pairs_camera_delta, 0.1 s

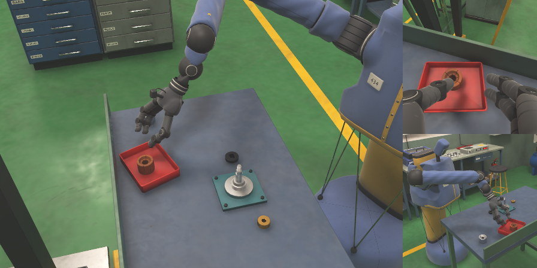R -176 1 1409, -54 79 28, -47 -56 68, 59, tips 0 -42 176, 15 40 178, -15 39 178. Base. Camera 1886, -5 -75 -66

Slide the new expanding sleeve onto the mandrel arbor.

position x=-6 y=-39 z=+37 rotation rx=+0.5 ry=+2.5 rz=+2.5 grip=+1 thumb thumb_x=+0 thumb_y=+1 thumb_z=+0 index index_x=+0 index_y=+0 index_z=+0 middle middle_x=+0 middle_y=+0 middle_z=+0 | base forward=+0 left=+0 turn_left=+0.0
